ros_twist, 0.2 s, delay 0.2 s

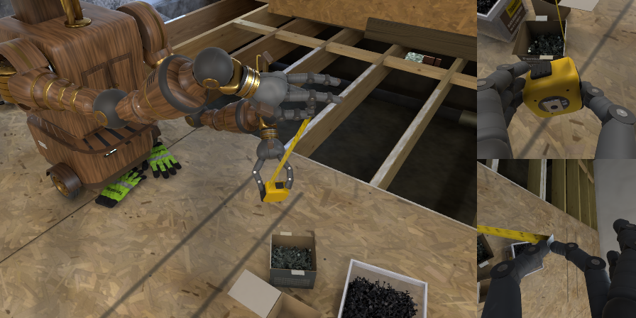R 853 11 590, 58 65 -50, 61 7 79, 0, tips 0 -17 144, 23 78 145, 0 -1 143, -23 77 145. L 707 134 199, 50 -56 -66, -82 -55 -15, 69, tips 0 39 147, 23 -44 148, 0 -48 148, -23 -50 148. Camera 1150 -630 1015, -47 62 -63, 80 60 -1

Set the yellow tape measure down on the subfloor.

right_twist: {linear: {x: 0.000, y: 0.000, z: 0.000}, angular: {x: 0.00, y: 0.00, z: 0.00}}
right_gripper: {position: 0.000}
right_thumb: {thumb_x: 0.000, thumb_y: 0.000, thumb_z: 0.000}
right_index: {index_x: 0.000, index_y: 0.000, index_z: 0.000}
right_middle: {middle_x: 0.000, middle_y: 0.000, middle_z: 0.000}
right_ring: {ring_x: 0.000, ring_y: 0.000, ring_z: 0.000}
left_twist: {linear: {x: 0.000, y: 0.000, z: 0.000}, angular: {x: 0.00, y: 0.00, z: 0.00}}
left_gripper: {position: 0.054}
left_thumb: {thumb_x: 0.000, thumb_y: 0.000, thumb_z: 0.000}
left_index: {index_x: 0.000, index_y: 0.038, index_z: -0.009}
left_middle: {middle_x: -0.005, middle_y: 0.000, middle_z: 0.000}
left_ring: {ring_x: 0.005, ring_y: 0.001, ring_z: 0.000}
